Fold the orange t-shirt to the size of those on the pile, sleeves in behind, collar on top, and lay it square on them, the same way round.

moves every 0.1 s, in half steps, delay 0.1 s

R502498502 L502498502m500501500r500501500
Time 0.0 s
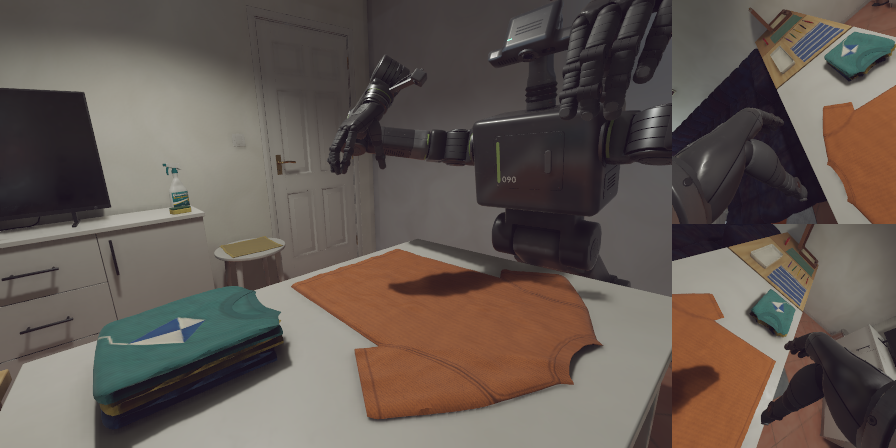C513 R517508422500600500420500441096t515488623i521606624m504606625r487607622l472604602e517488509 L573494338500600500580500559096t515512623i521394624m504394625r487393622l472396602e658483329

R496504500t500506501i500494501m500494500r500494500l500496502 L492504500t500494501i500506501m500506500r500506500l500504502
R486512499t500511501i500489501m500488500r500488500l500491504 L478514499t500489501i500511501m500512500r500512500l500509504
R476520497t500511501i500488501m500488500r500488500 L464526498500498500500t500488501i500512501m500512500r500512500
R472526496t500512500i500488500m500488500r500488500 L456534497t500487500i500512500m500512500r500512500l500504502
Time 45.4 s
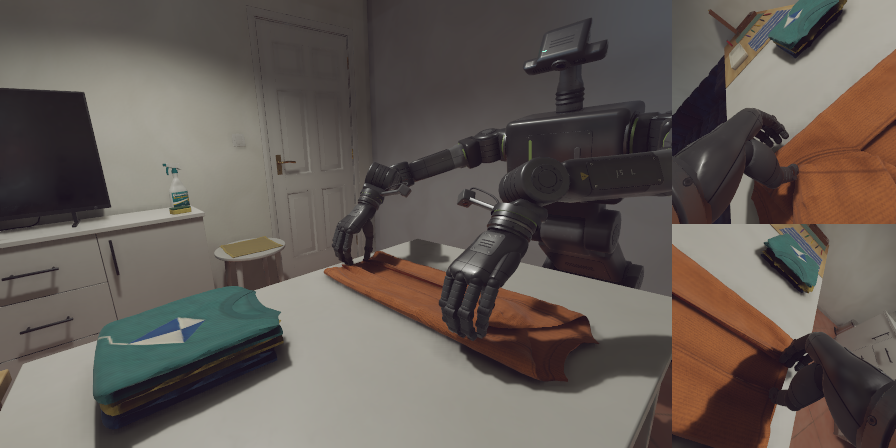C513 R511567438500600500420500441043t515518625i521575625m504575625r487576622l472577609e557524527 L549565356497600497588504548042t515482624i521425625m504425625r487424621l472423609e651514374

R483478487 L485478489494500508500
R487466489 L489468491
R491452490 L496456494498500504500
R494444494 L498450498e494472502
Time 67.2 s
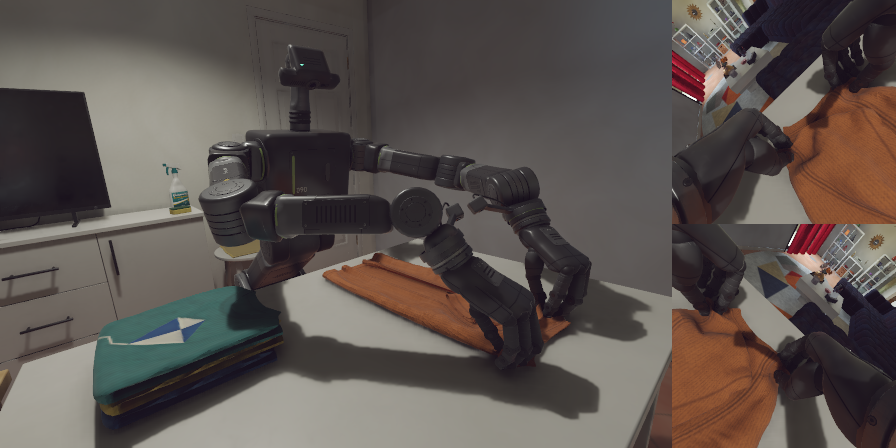C513 R557571347508600504578496437000t521545621i528560626m504559625r487553622l473555609e458522381 L588570370493600495464503593000t516462624i522448626m508448626r487452622l472451609e586519474

hold
hold
Rr500499500
hold
Rl500499500
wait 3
Ri492478490
R496510502
hold
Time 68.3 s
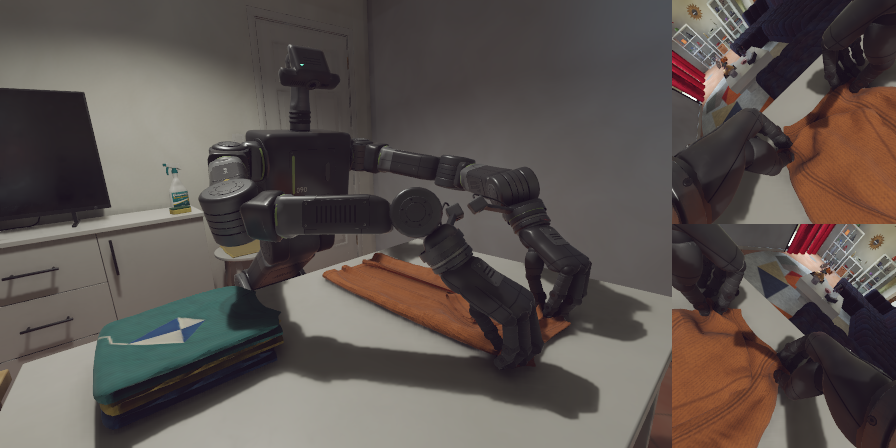C513 R557571347508600504578496437000t522544621i531559626m504560625r487553622l473554609e458522381 L588570370493600495464503593000t516462624i522448626m508448626r487452622l472451609e586519474

Ri489480491
hold
R496504502i490478491 L496502502
R494496504500500502500i492477490m501488495 L494494504500500500500
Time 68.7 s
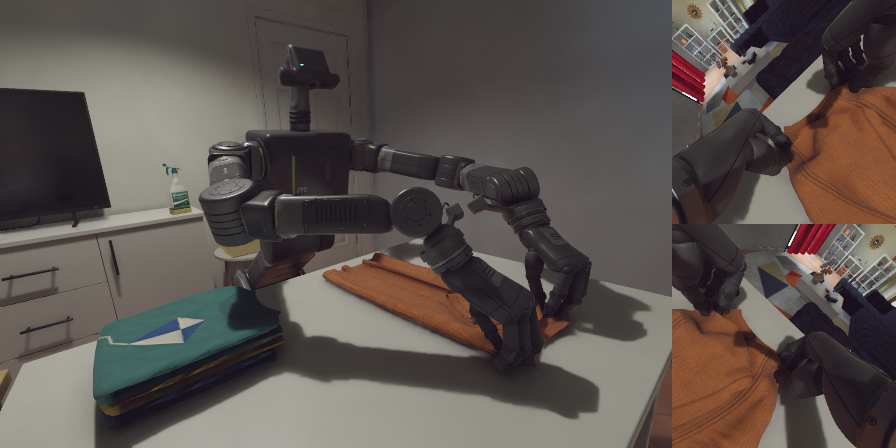C513 R557571347508600505578497437000t520545621i528560626m503560625r487552622l473554609e458522381 L588570370493600495464503593000t516462624i522448626m509448626r487452622l472451609e586519474

R492484506498500500500 L492484506498500498500
R492472508496500498500m501487495 L492472508
R491460513496500496500t499529483r500499500 L491462513496500496500
R489458515496500498500l500499500 L489458515494498496500
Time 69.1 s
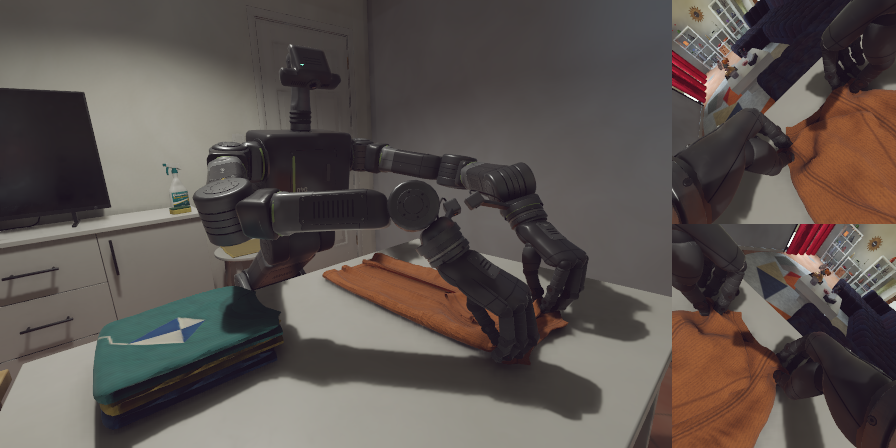C513 R556567348509600503577495437000t521544621i530559626m503559626r487552622l473554609e455521379 L587566371494600493464504593000t516462624i522448626m509448626r487452622l472451609e588518476

R487458517496500498500m501487494 L487460519494498496500
R485458519496500496500 L485460521496498496500
R481462525496500496500 L481462525496500496500
R478462527494498496500t500530483 L478464527496500496500
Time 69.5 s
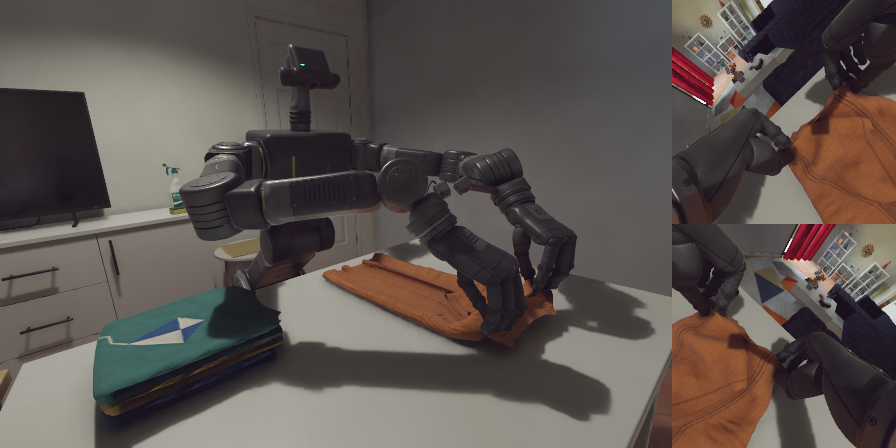C513 R553559351511599500577491437000t521544621i530559626m503558626r487552622l472553609e450518377 L584558374497599489463509593000t516462624i522448626m509448626r487453622l472451609e591515480

R478466531 L476468529496500498500
R478470529496500498500i490478490 L476470529496500498500e513488521
R478474529496500498500m502488494 L478474529496500498500e513488521
R478478529496500496500i492476490m502488494 L478478529496500496500
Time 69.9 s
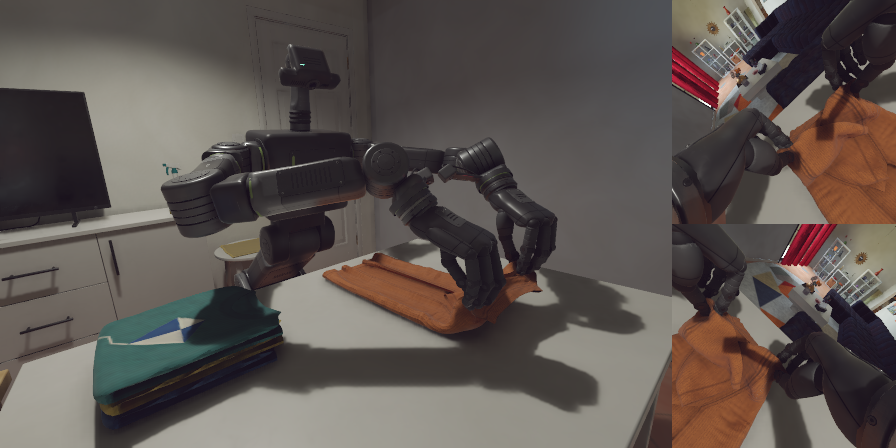C513 R549553357513599496577488438000t518545621i523561626m503557625r487552622l472553609e445516376 L580553380499599486463513592000t516462624i522448626m509448626r487453622l472451609e594513485

R479482525t502529483i496474489 L480484527496498498500
R481486523498500498500 L481486523
R487490515r500499500 L487492515
Rl500499500 L492496508500500498500
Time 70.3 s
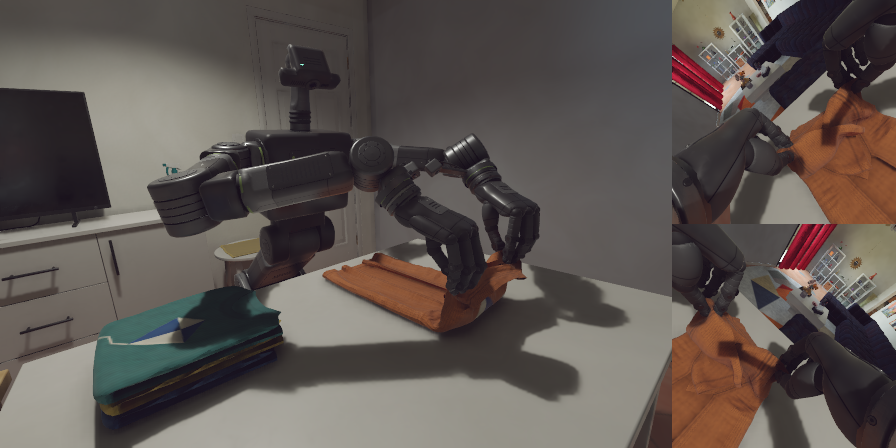C513 R546550360514599494577485438000t518545621i523561626m504557625r487552622l472553609e441516375 L577550384500599484463515592000t516462624i522448626m509447627r487453622l472451609e595513488

hold
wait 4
L498498500
hold
hold
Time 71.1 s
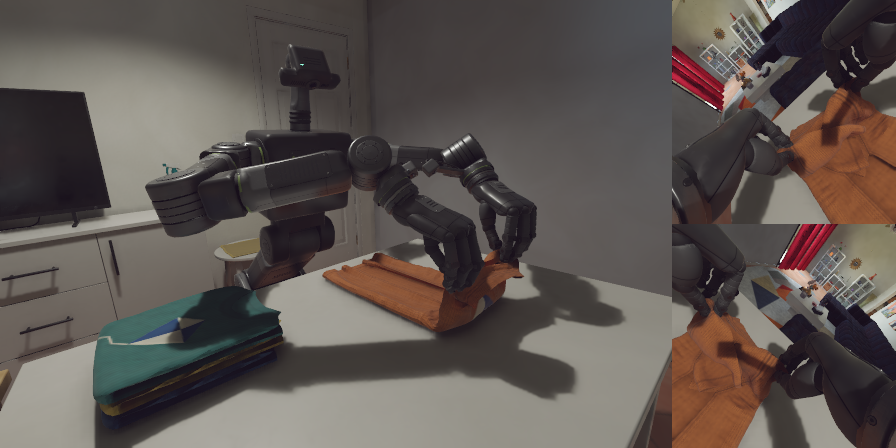C513 R545550361514599494577485438000t519545621i523561627m504557625r487551622l472552609e441516375 L576550384501599484463515592000t516462624i522448626m509447627r487453622l472451609e595513488

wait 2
B498500500
B488500500
R498498504 B473499500
B457498500
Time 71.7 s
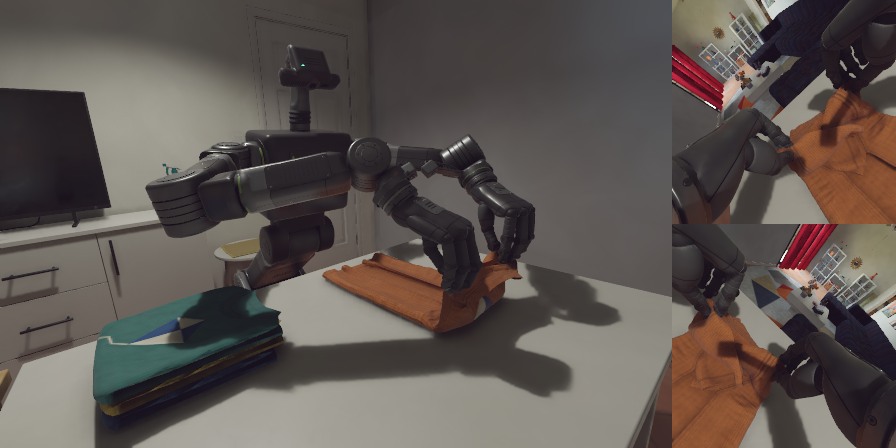C513 R543551363514599495577486438000t519545621i523561626m504557625r487551622l472552609e438516379 L574551387500599485463514592000t516462624i522448626m509447627r487453622l472451609e593513492

L492488508 B447498500
B442498500
B446498500
B457498500
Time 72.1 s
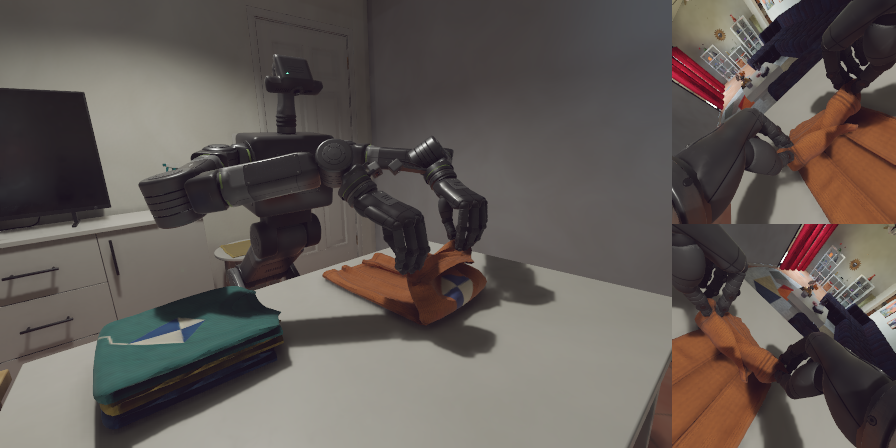C513 R528549383514599494577485438000t519545621i523561627m504557625r487551622l472552609e424516396 L559549406501599484463516592000t516462624i522448626m509447627r487453622l472451609e579513509

B473499500
hold
hold
hold
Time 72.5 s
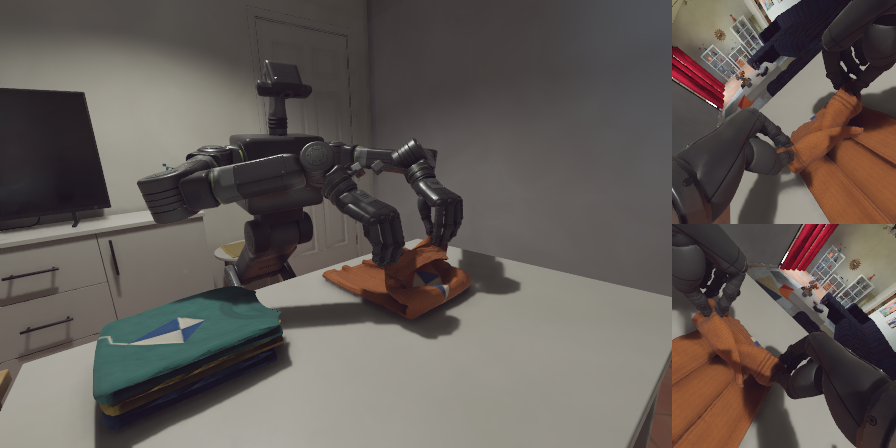C513 R524550387514599494577485438000t519545621i523561627m504557625r487551622l472552609e420516402 L555550410501599484463515592000t516462624i522448626m509447627r487453622l472451609e574513514

hold
hold
hold
hold
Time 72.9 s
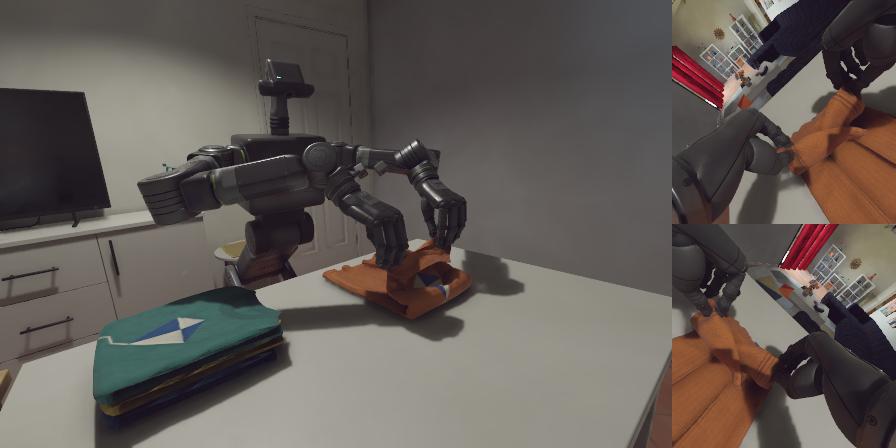C513 R525550387514599494577485438000t519545621i523561627m504557625r487551622l472552609e420516402 L556550410501599484463515592000t516462624i522448626m509447627r487453622l472451609e575513514

hold
R500500500
hold
hold
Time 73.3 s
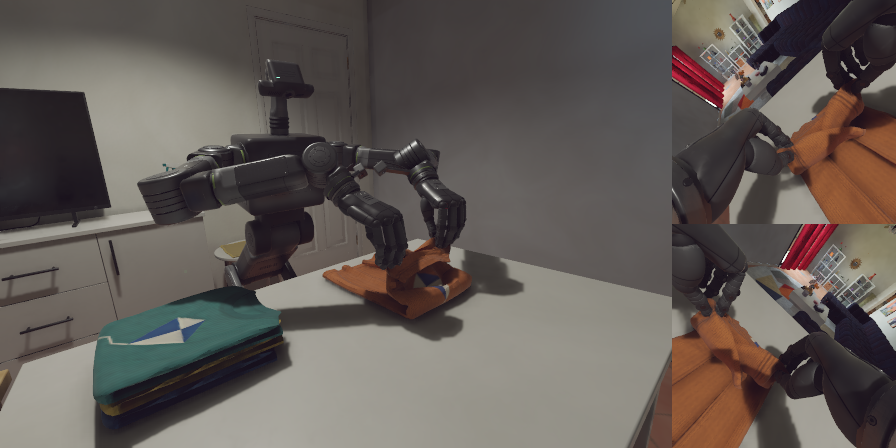C513 R525550387514599494577486438000t519545621i523561627m504557625r487551622l472552609e420516402 L556550410501599484463515592000t516462624i522448626m509447627r487453622l472451609e575513514

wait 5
R494498508498500500500 L494498508
R489498515496500498500 L489498515498500498500
R483500521496498498500 L483500521496500496500
R479502525496498496500 L479502525494502496500
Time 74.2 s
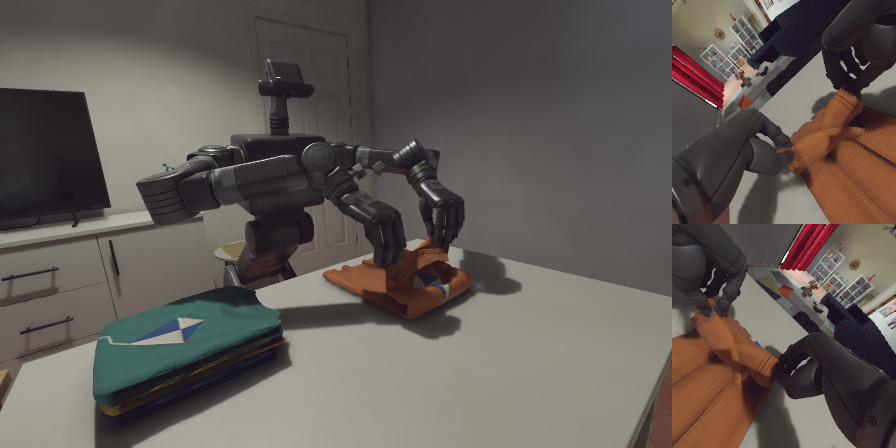C513 R523550388515599493577484438000t519545621i523561627m504557625r487551622l472552609e418516402 L554550411502599483463516591000t516462624i522448626m509447627r487453622l472451609e575513516

R478502527494498496500 L480504529494502496500
R478504529492498496500 L478504531494502494500
R476506531492496498500 L476506531494500494500
R476510533492496496500t502530483 L474508532494500494500
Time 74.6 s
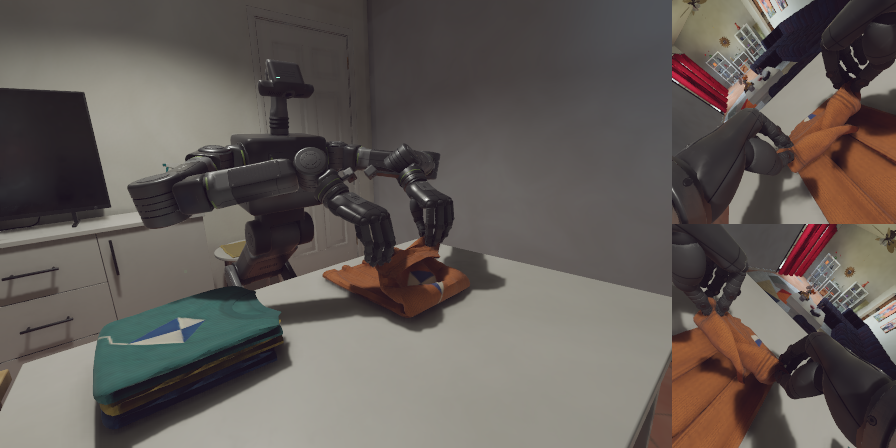C513 R519551393517598489578480441000t519545621i523561627m504557625r487551622l472552609e413518402 L550551417505598479464521591000t516462624i522448626m509447627r487453622l472451609e576516520

R474510532492498496500 L476510531494502494500
R476512531492498496500 L476512531494502494500
R476514529490496497500i496473488m500488494 L478516531494502494500e503512518
R478516527490496497500t502530482 L478516529494502492500e503512516
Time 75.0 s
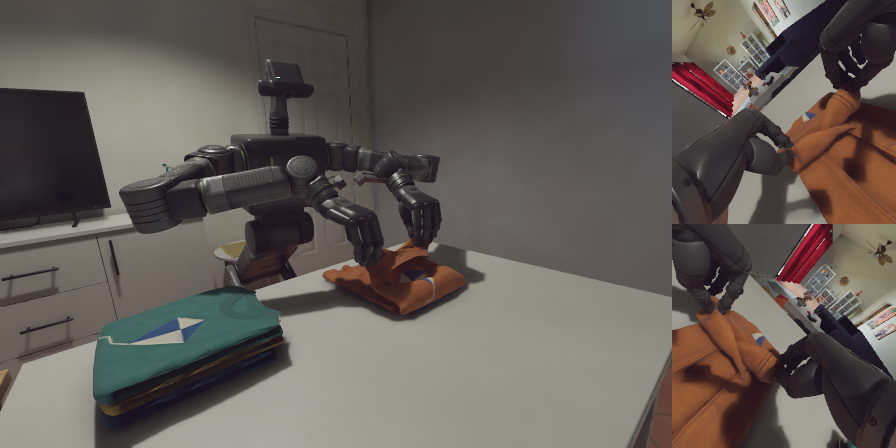C513 R515553398519597484578475443000t519546622i523561627m504557625r487551622l472552609e409520402 L547553422508597475466526590000t516462624i522448626m509447627r487453622l472451609e577518523

R479518525490496497500 L480516527494502492500e501514514
R481518523492498496500r500499500 L481518525494502494500e501520516
R483518521492498496500 L485518521492502494500e499518514
R485518517492498496500 L485520519494502494500
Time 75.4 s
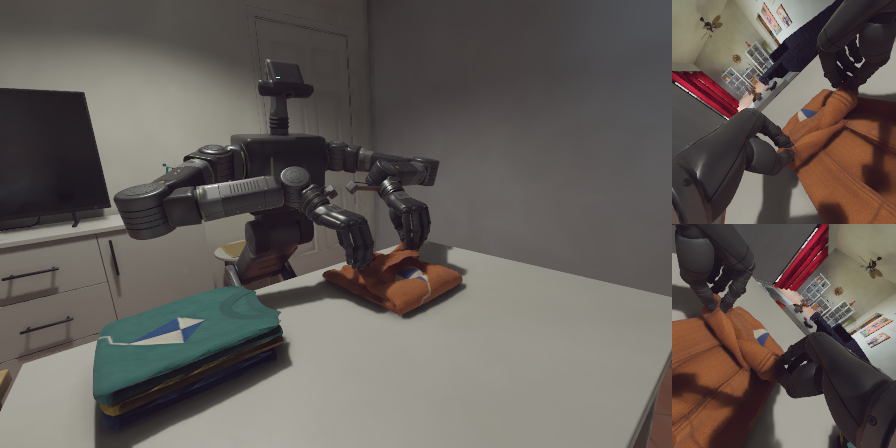C513 R511557404523595478579469447000t518546622i522561627m502557625r487550622l472552609e404524403 L542557427512595470469532589000t516462624i522448626m509447627r487453622l472451609e577522527

R489516515492498496500 L487516515494500496500
R489516513494498496500 L489516515496500496500
R491514513496498498500 L493514512496500496500
R492512508496498498500 L495512510496502496500
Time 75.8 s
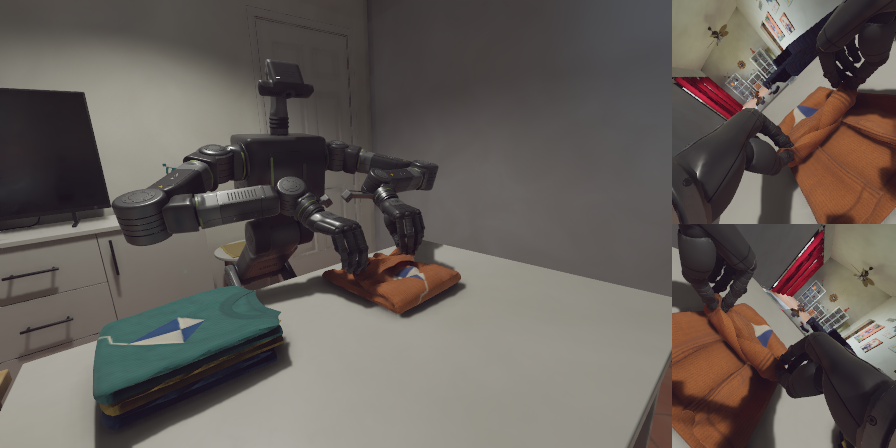C513 R509561406525593474579465450000t518546622i522561627m502557625r487550622l472552609e402527404 L540561430515593467470536588000t516461624i522448626m509447627r487453622l472451609e577525529

hold
hold
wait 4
L498498502
hold
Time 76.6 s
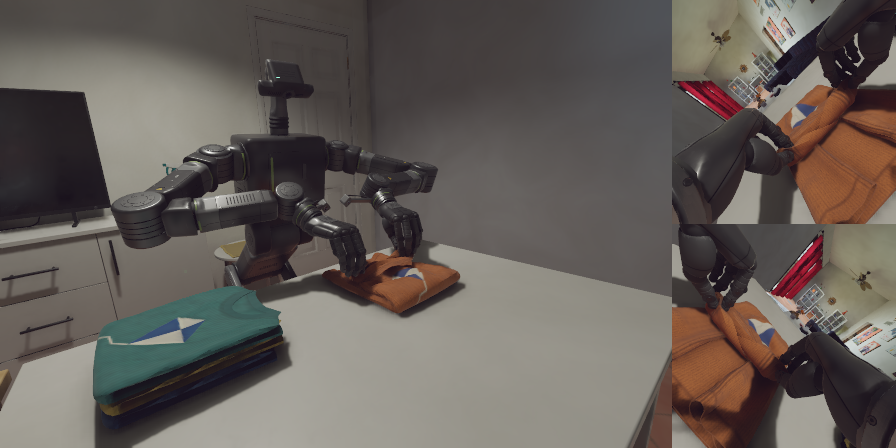C513 R508562406526593472579463451000t518546622i522561627m502557625r487550622l472552609e402527404 L540562430516592465471538588000t516461624i522448626m509447627r487453622l472451609e577526530

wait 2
R494496506 L494496504
R491496511 L491496511
R487494517500498502500 L487494515502500500500
R485494519 L487494519
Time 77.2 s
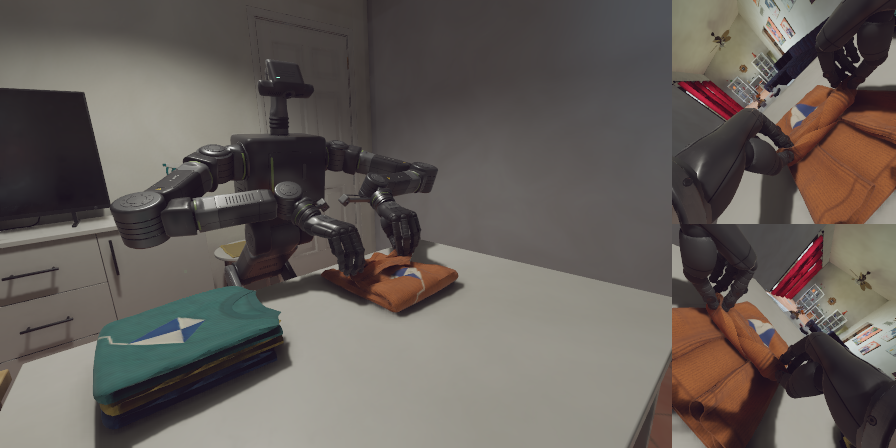C513 R507562408526593473579464451000t518546622i522561627m502557625r487550622l472552609e401527405 L538562432516593465471538588000t516461624i522448626m509447627r487453622l472451609e577526530

R483494523500498502500 L485494521502500502500
R481498523502498502500 L483498523502502502500
R479500523 L481500523
R481502521502498502500 L481502521502502500500
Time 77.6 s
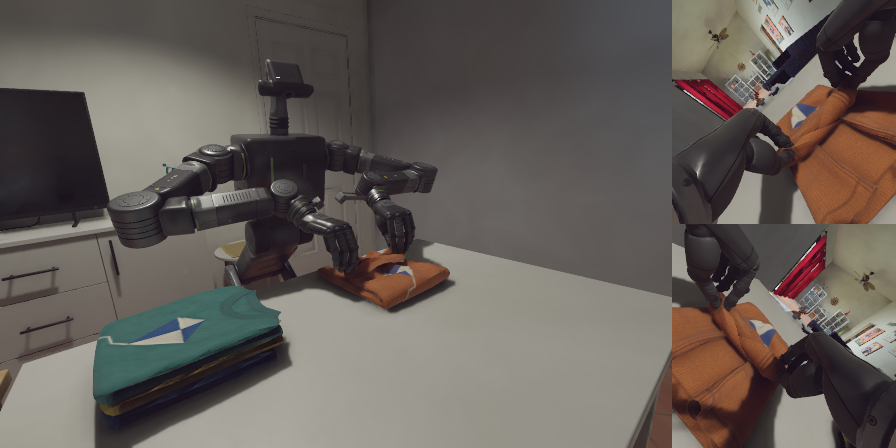C513 R504562412525593474580465452000t518546622i522561627m502557625r487550622l472552609e399527405 L535562436515593467471536589000t516461624i522448626m509447627r487453622l472451609e577526531

R481504521 L483504519502500500500
R485504519500498502500 L485504519502500500500e500498500
R487506515500498502500 L489506515502500502500
R491504511 L491504513
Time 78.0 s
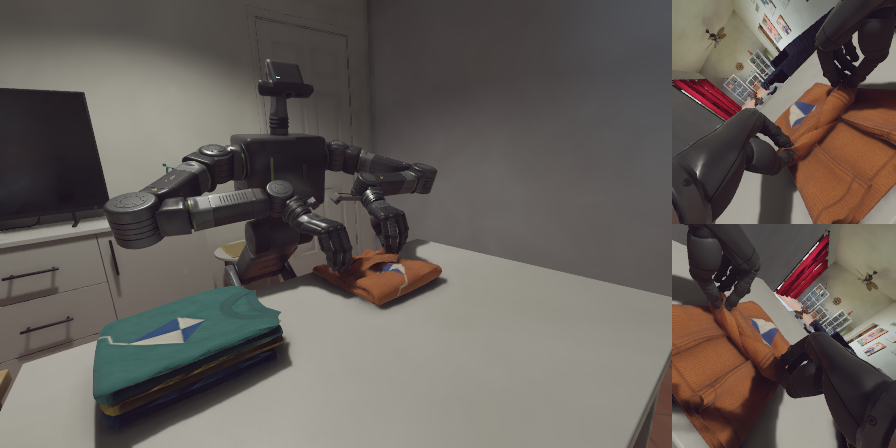C513 R501563416524594474581466453000t518546622i522561627m502557625r487550622l472552609e397527405 L532563439514594468471535589000t516461624i522448626m509447627r487453622l472451609e577527531

hold
R496500504
hold
hold
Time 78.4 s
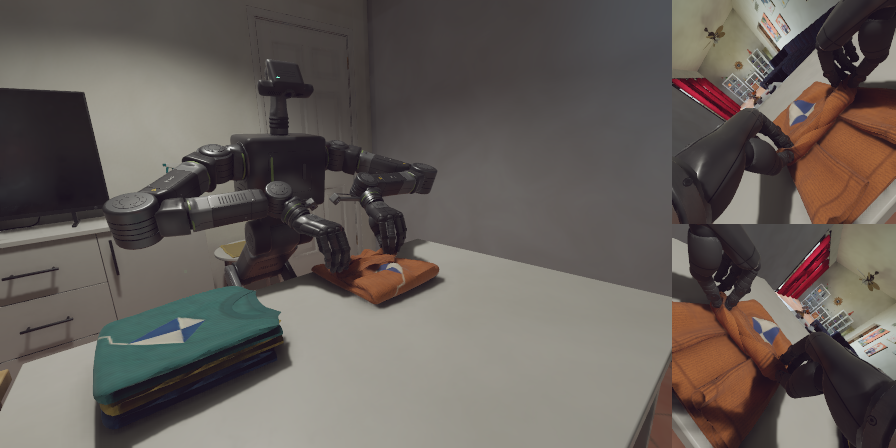C513 R500564416524594475582467453000t518546622i522561627m502557625r487550622l472552609e396528405 L532563440514594468471534589000t516461624i522448626m509447627r487453622l472451609e577527531

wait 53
R500496502 L500496502
R502488500502500502500 L500488500
R502478498 L502480498502500500500
R504470496502502502500 L504470496504500502500
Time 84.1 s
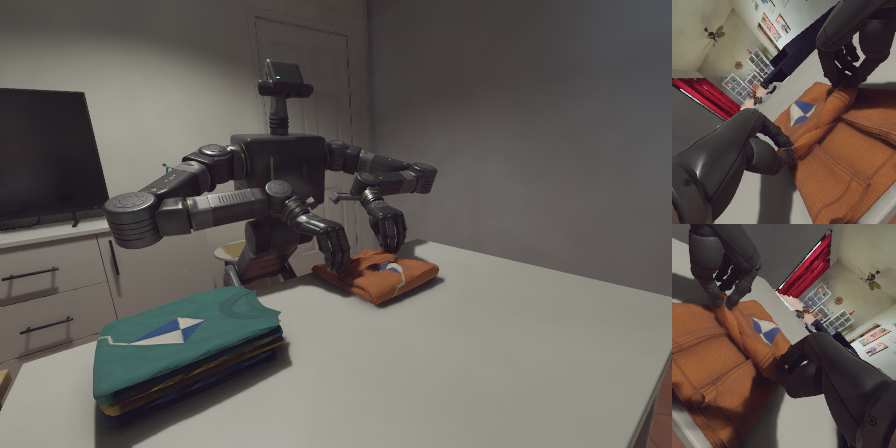C513 R500562416523594476582468452000t518546622i522561627m502557625r487550622l472552609e397526405 L532562440514594469471534589000t516461624i522448626m509447627r487453622l472451609e577526531

R504466494504502502500 L506466494
R508460492 L508460492502500504500
R509456489504502502500 L507458490504500504500
R511454489506502502500 L511452487504500504500
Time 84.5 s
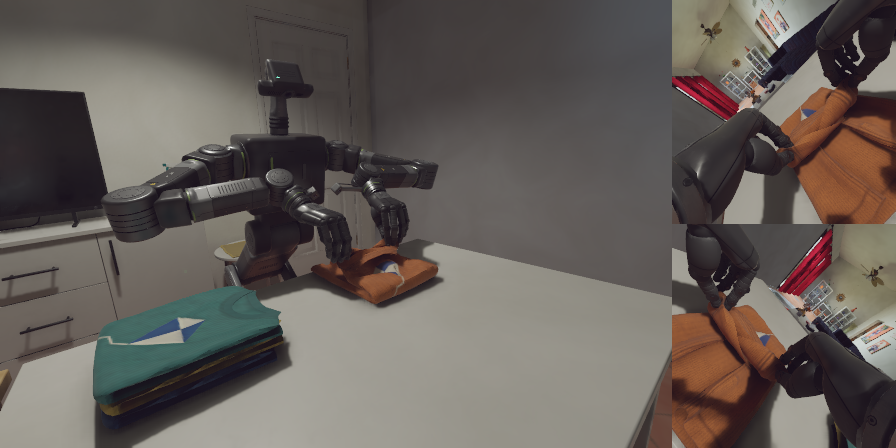C513 R501555414522595478582470451000t518546622i522561627m502557625r487550622l472552609e399522403 L533555438512595471470531590000t516462624i522448626m509447627r487453622l472451609e578522529

R513452485506502502500 L511450485504500504500e505464486
R515448481506502502500e515462489 L515448481504498504500e505462486
R517446477506502504500 L517446479504498504500
R518444473506502504500 L521446475506500504500
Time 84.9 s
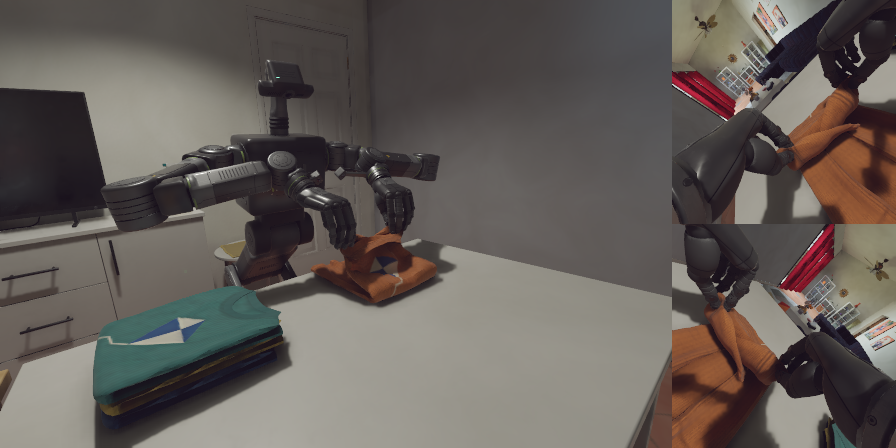C513 R504545411520596482581473448000t518546622i522561627m502557625r487550622l472552609e402516402 L536545434509596474469527591000t516462624i522448626m509447627r487453622l472451609e579515526

R520448473506502504500 L522448473506500504500
R522448471506502502500 L524448469506500506500
R524450467508504502500 L524448467504498506500
R528452464508504502500 L526452464504498506500
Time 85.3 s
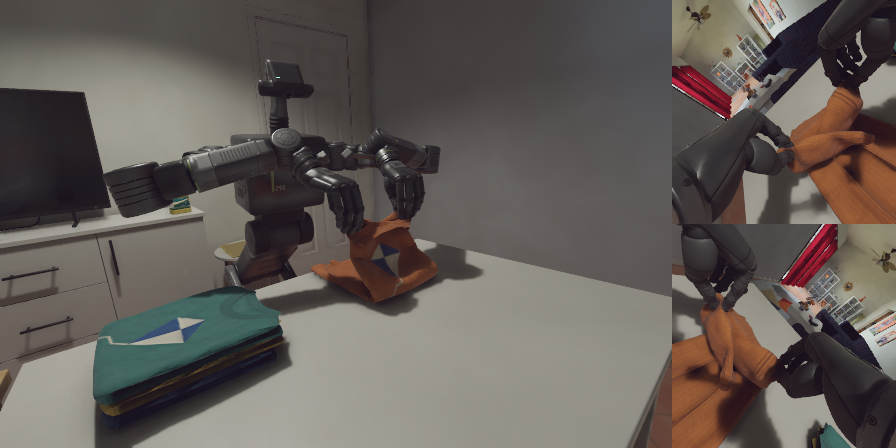C513 R509536405517597486581478446000t518546622i522561627m502557625r487550622l472552609e406510400 L541536428506597479468522592000t516462624i522448626m509447627r487453622l472451609e578509523

R528454464506502504500 L528456464504498504500
R530458462506502504500 L532458462506500504500
R530462460506502504500 L530462460506500504500e490472475
R530468460506502502500 L530466460504500504500
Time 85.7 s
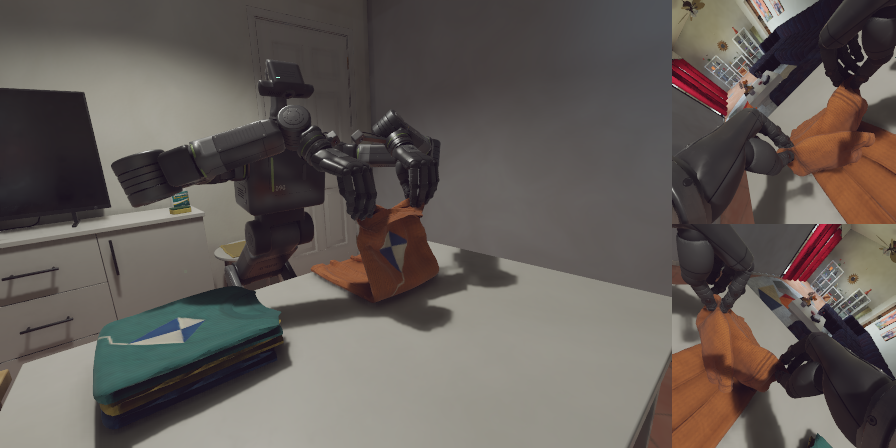C513 R515528397515599491581483443000t518546622i522561627m502557625r487550622l472552609e413505400 L547528421503598483467517593000t516462624i522448626m509447627r487453622l472451609e577505518

R530472460506502502500 L530472460504498504500
R528476462506502502500 L530478462504498504500
R528480462506504502500 L528480462504498504500
R526484464504504502500 L526482464504500504500
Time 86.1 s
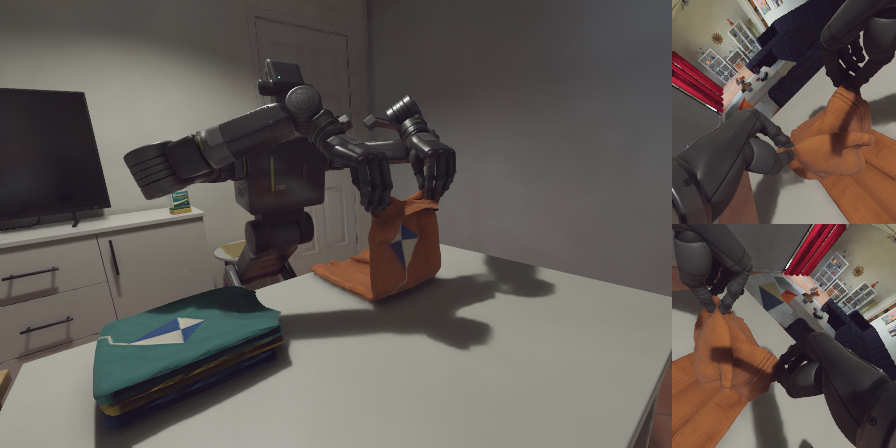C513 R521524390513599495580487441000t518546622i522561627m502557625r487550622l472552609e419502401 L553524413500599486465513593000t516462624i522448626m509447627r487453622l472451609e574501512

R524488469504502502500 L526486468504500504500
R522490471504502502500 L524490471
R519492475 L520494473502498502500
R517494477502502502500m502488494 L517494477
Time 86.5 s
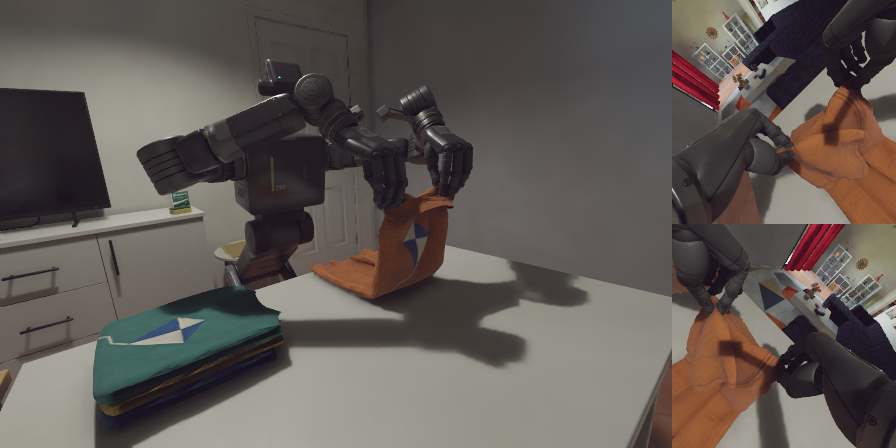C513 R525522384511599498579490440000t518546622i522561627m502557625r487550622l472552609e425501401 L557522407498599489465510593000t516462624i522448626m509447627r487453622l472451609e572500508

R513496481 L513496483502500502500
R507498490502500500500 L508496492
hold
hold
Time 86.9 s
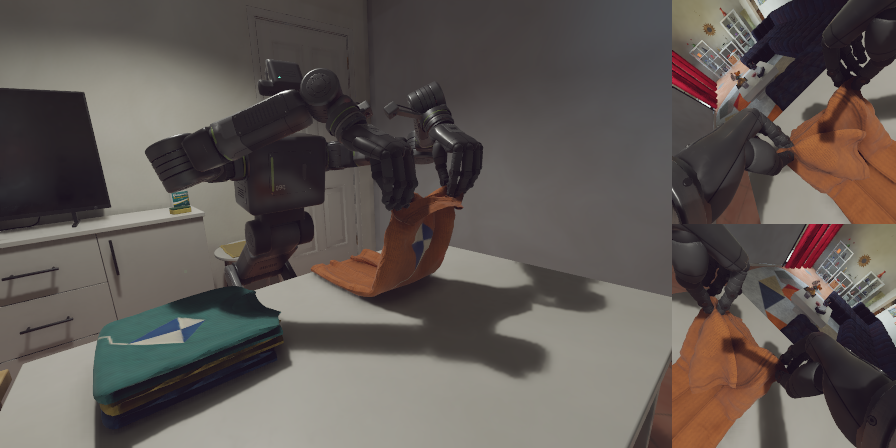C513 R527522381511599500579491440000t518546622i522561627m503557625r487550622l472552609e427500402 L559522404497599490465509593000t516462624i522448626m509447627r487453622l472451609e570500505

hold
L500498502
hold
hold
L500498502
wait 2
R504494496 L504494496
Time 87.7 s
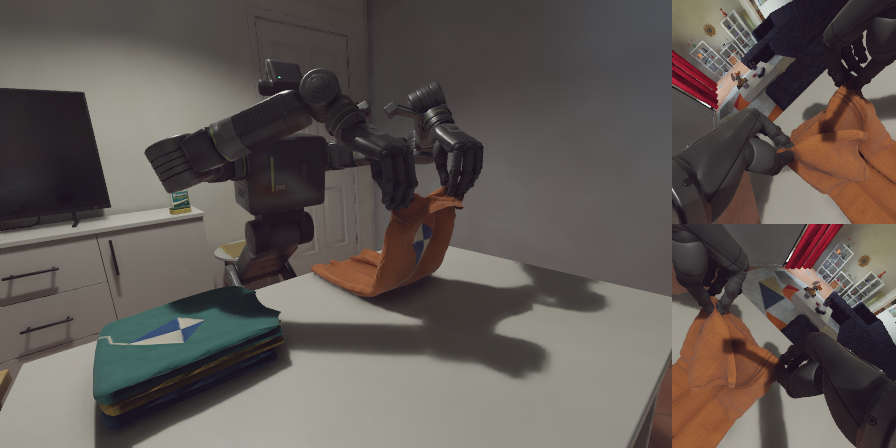C513 R527522381511599499579491440000t518546622i522561627m503557625r487550622l472552609e427500402 L560522404497599490465509593000t516462624i522448626m509447627r487453622l472451609e570500505

R509492489502500502500 L509492489502498502500
R515488481 L513490481
R517488477502502502500 L517488477502500502500
R519486475502502502500 L519486475502500502500
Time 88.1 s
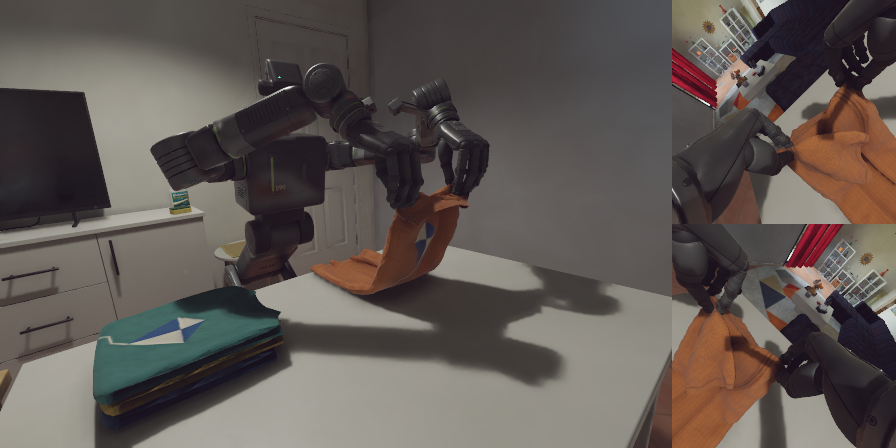C513 R530521377510599501579492439000t518545622i522561627m503557625r487550622l472552609e431499403 L562521401496600491464507593000t516462624i522448626m509447627r487453622l472451609e568499502

R520486473502502502500 L520484473504500504500
R522484471504500502500 L522486473
R522484471504500502500 L522486471502500502500
R520484473502502502500 L520486473502500502500
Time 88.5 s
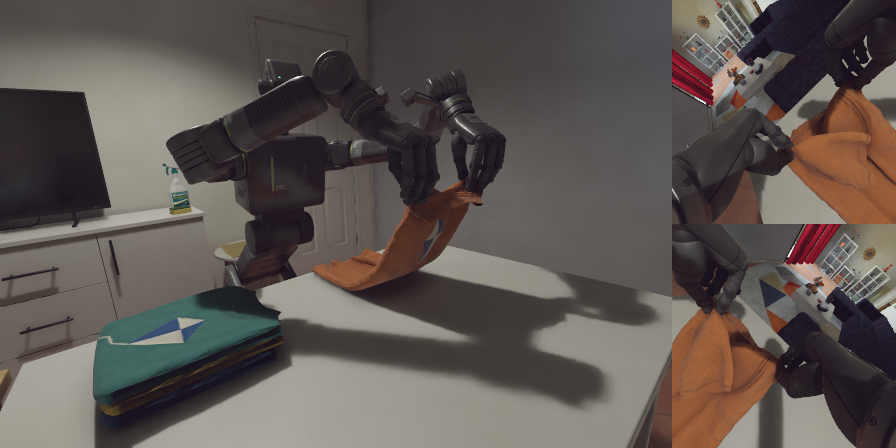C513 R534518372508600504579496439000t518545622i522561627m503557625r487550622l472552609e439496405 L567518395494600493464504593000t516462624i522448626m509447627r487453622l472451609e564496496

R517486475502502502500 L519486477502500502500
R513488479 L515488481502500502500
R511490483 L511490485
L506494492
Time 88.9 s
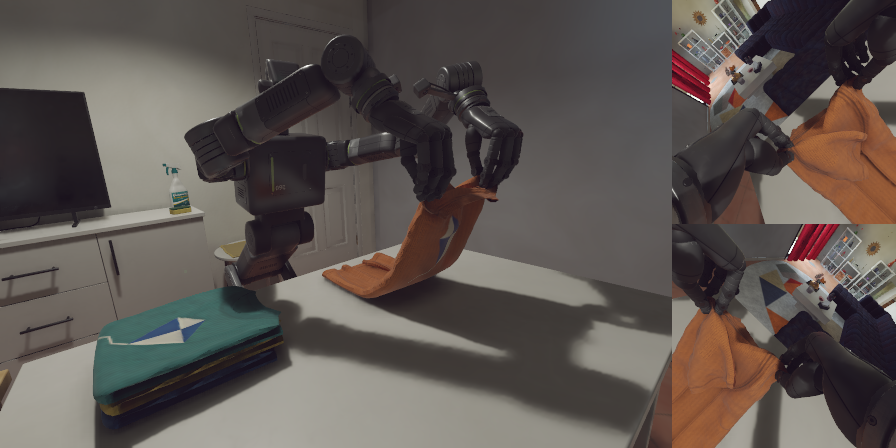C513 R537517367507600505579497438000t518545622i522561627m503557625r487550622l472552609e444493408 L570517391493600495464502593000t516462624i522448626m509447627r487453622l472451609e559494492

hold
hold
L498496504
R498498502500500502500
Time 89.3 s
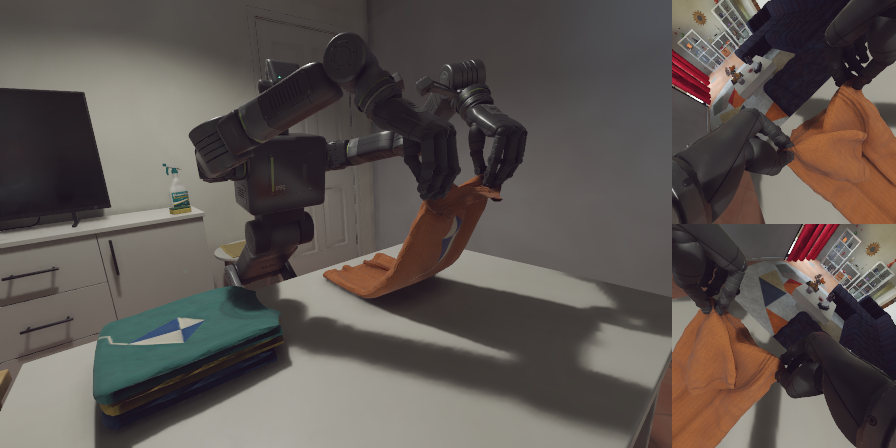C513 R538516367508600505579497438000t518545622i522561627m503557625r487550622l472552609e446493409 L570516390493600495464502593000t516462624i522448626m509447627r487453622l472451609e557493490

hold
hold
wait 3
L496496504
hold
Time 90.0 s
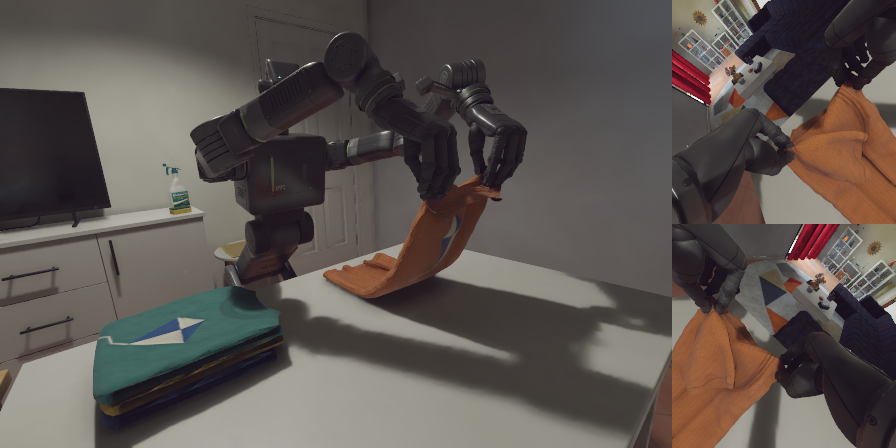C513 R538516367507600505579498438000t518545622i522561627m503557625r487550622l472552609e446492409 L570516390493600495464502593000t516462624i522448626m509447627r487453622l472451609e558493490

hold
hold
hold
R493496510 L493498510
R487496519500500498500 L487496517e513498513
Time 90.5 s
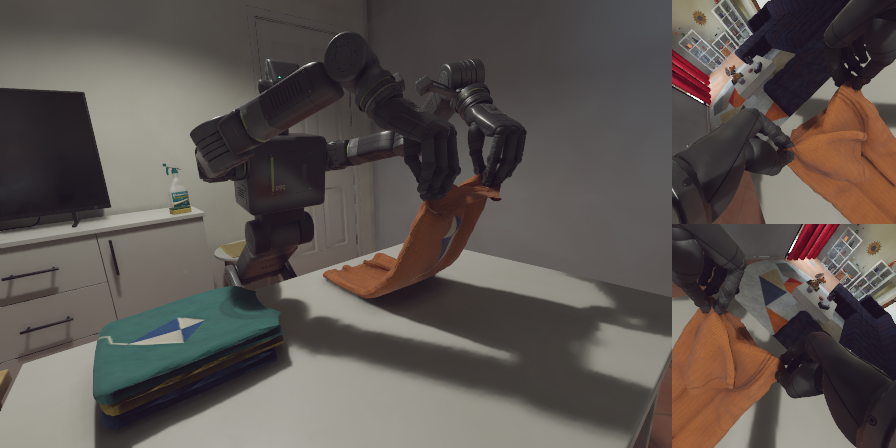C513 R538516367507600505579498438000t518545622i522561627m503557625r487550622l472552609e446492409 L570516390493600495464502593000t516462624i522448626m509447627r487453622l472451609e558493491

R478494529 L480496529
R472494536 L474492536
R467492544 L469492544
R465494550 L465492548
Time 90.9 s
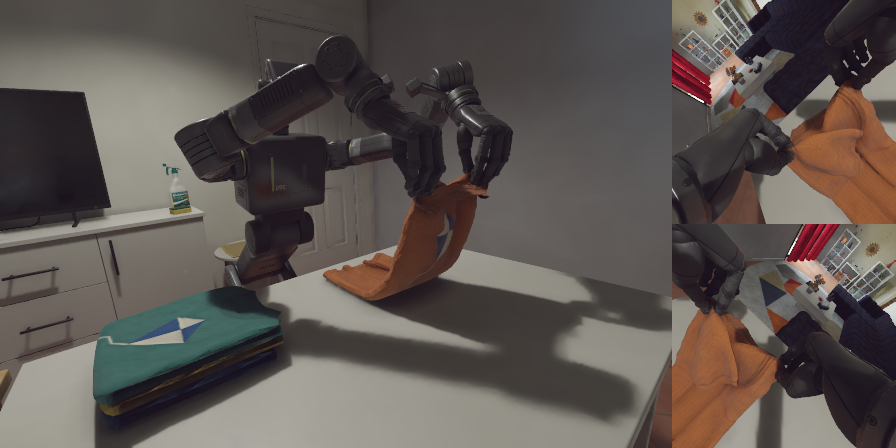C513 R534516372508600504579497438000t518545622i522561627m503557625r487550622l472552609e440494406 L566516395493600494464503593000t516462624i522448626m509447627r487453622l472451609e562493495

R463494552 L461496552502500502500
R463496554 L461498554
R463498552500500500500 L463498552500500500500
R465502550498500498500 L465500550496500498500e524504535
